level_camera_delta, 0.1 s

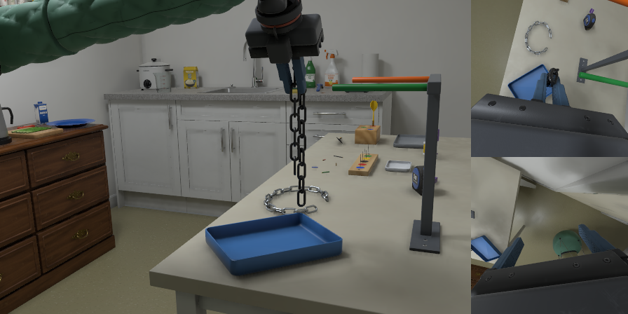R 362 -25 285, 0 100 0, 20 0 -98, 110. L 100 56 799, 23 82 52, 92 0 -40, 12. Camera 1173, -1 22 98, 100 3 0

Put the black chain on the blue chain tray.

R500500500500500500500 L498511500500500500488
